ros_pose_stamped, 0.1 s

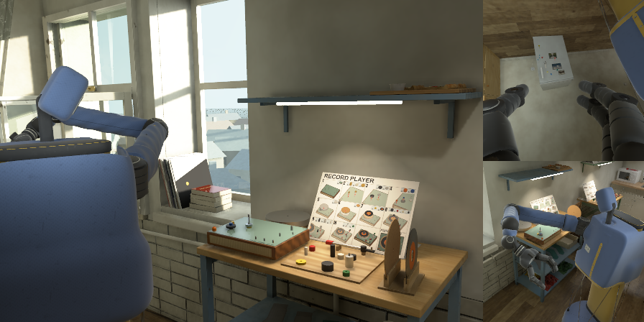R 589 145 376, -55 66 -52, -83 -48 26, 90, tips 0 -76 176, 15 37 178, -15 37 179. Base. Camera -1365 96 623, 87 -46 -15, -47 -88 -3
pose: {position: {x: 0.5891, y: 0.1451, z: 0.3756}, orientation: {x: -0.721, y: 0.489, z: 0.472, w: 0.137}}
gripper: {position: 0.0899}
thumb: {thumb_x: 0.0000, thumb_y: -0.0758, thumb_z: 0.1761}
index: {index_x: 0.0152, index_y: 0.0367, index_z: 0.1783}
middle: {middle_x: -0.0152, middle_y: 0.0366, middle_z: 0.1785}
base: {forward: 0.0000, left: 0.0000, turn_left: 0.000}

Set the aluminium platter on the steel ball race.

pose: {position: {x: 0.5942, y: 0.1063, z: 0.4303}, orientation: {x: -0.679, y: 0.426, z: 0.571, w: 0.178}}
gripper: {position: 0.0898}
thumb: {thumb_x: 0.0000, thumb_y: -0.0759, thumb_z: 0.1761}
index: {index_x: 0.0152, index_y: 0.0361, index_z: 0.1784}
middle: {middle_x: -0.0152, middle_y: 0.0363, middle_z: 0.1785}
